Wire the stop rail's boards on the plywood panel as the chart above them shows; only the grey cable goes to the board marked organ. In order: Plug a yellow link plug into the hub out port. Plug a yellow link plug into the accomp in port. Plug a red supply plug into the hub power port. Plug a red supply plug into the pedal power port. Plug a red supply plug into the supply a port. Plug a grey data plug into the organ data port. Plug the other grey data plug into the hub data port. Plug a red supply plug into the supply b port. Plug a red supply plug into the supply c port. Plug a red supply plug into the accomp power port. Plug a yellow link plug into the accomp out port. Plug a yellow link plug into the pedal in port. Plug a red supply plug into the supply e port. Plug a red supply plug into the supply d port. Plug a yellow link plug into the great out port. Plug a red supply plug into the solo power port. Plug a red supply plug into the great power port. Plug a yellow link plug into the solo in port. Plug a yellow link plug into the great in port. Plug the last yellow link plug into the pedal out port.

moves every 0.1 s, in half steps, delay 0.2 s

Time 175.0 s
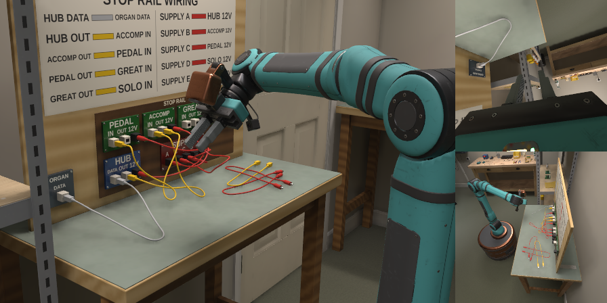C515 R483571526443564449567500426030

B500499501
B499494502
B497487505
B496480508
B495474511
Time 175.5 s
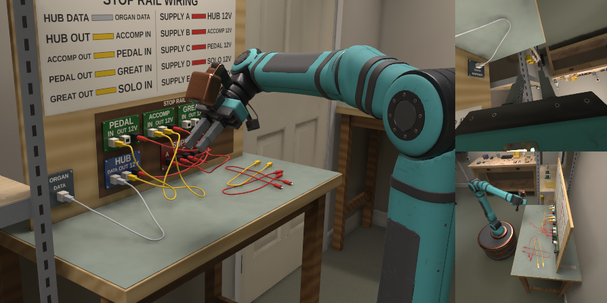C515 R483571526443564448568500426030

R503498500 B493467513
B492461516
B491455518
B491450520
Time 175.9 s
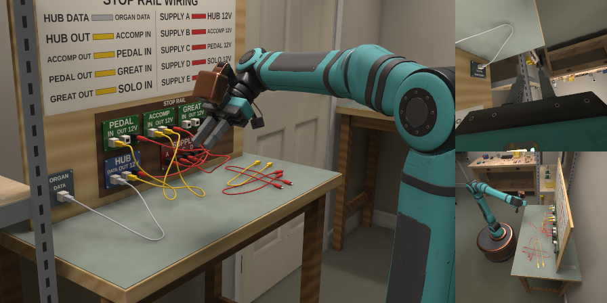C515 R488571531445564447570500428030

B490445522
B489441524
B488437526
B487433527
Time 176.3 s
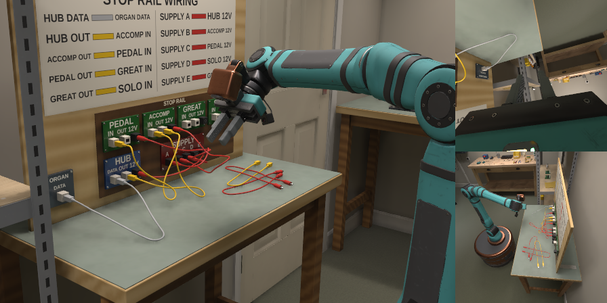C515 R496571541448564444574500432030

B487430528
B487428529
B487427530
B487426530
